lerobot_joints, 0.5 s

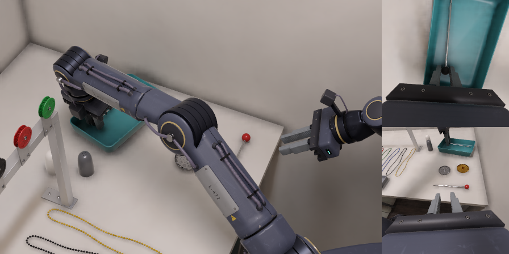R joints -47 17 -4 123 46 11 111, 353 121 125, 32 71 -62, 91 -41 0, 24. L joints 20 53 -37 35 25 84 95, 583 529 24, 14 -14 -98, -69 -72 0, 21. Torso joints 361. Camera -431 544 1137, 64 -17 -75, -20 -98 4
{"right_j1.pos": -46.7, "right_j2.pos": 16.5, "right_j3.pos": -4.1, "right_j4.pos": 122.6, "right_j5.pos": 45.9, "right_j6.pos": 10.6, "right_j7.pos": 110.6, "right_grip.pos": 22, "left_j1.pos": 19.9, "left_j2.pos": 52.8, "left_j3.pos": -37.2, "left_j4.pos": 34.6, "left_j5.pos": 25.5, "left_j6.pos": 83.9, "left_j7.pos": 94.6, "left_grip.pos": 19, "t1.pos": 360.9}

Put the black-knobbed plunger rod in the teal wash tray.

{"right_j1.pos": -55.1, "right_j2.pos": 7.6, "right_j3.pos": -15.0, "right_j4.pos": 126.5, "right_j5.pos": 33.9, "right_j6.pos": 16.5, "right_j7.pos": 121.3, "right_grip.pos": 22, "left_j1.pos": 19.0, "left_j2.pos": 52.9, "left_j3.pos": -37.9, "left_j4.pos": 35.6, "left_j5.pos": 24.5, "left_j6.pos": 82.8, "left_j7.pos": 94.8, "left_grip.pos": 13, "t1.pos": 360.9}
